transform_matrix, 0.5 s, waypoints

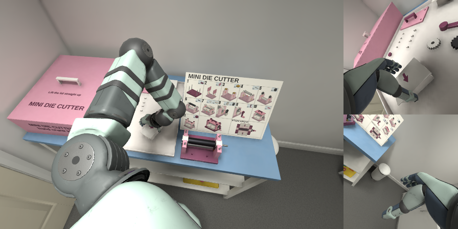R 389 -412 240, 2 -1 -100, 94 34 1, 81, tips 13 -10 103, 18 89 104, 4 90 105, -10 90 102. L 330 401 56, 1 -1 -100, 17 -99 1, 76, tips 13 5 104, 17 -84 105, 3 -83 106, -10 -84 102. Base. Head 43 55. Camera 105 48 744, 41 39 -82, 69 -73 0
right matrix: -0.341 0.940 0.018 0.389 0.940 0.341 -0.009 -0.412 -0.014 0.014 -1.000 0.240; gripper: 0.081; thumb: 0.013 -0.010 0.103; index: 0.018 0.089 0.104; middle: 0.004 0.090 0.105; ring: -0.010 0.090 0.102
left matrix: 0.986 0.169 0.005 0.330 0.169 -0.986 -0.008 0.401 0.004 0.009 -1.000 0.056; gripper: 0.076; thumb: 0.013 0.005 0.104; index: 0.017 -0.084 0.105; middle: 0.003 -0.083 0.106; ring: -0.010 -0.084 0.102
base: 0.000 0.000 0.000
head: 0.759 0.963

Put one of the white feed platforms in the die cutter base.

right matrix: -0.341 0.940 0.010 0.389 0.940 0.341 -0.001 -0.411 -0.005 0.009 -1.000 0.240
left matrix: 0.984 0.178 -0.021 0.331 0.178 -0.984 -0.001 0.402 -0.020 -0.002 -1.000 0.043; gripper: 0.074; thumb: 0.013 0.003 0.104; index: 0.017 -0.081 0.105; middle: 0.003 -0.083 0.105; ring: -0.010 -0.083 0.102
base: 0.000 0.000 0.001
head: 0.758 0.963
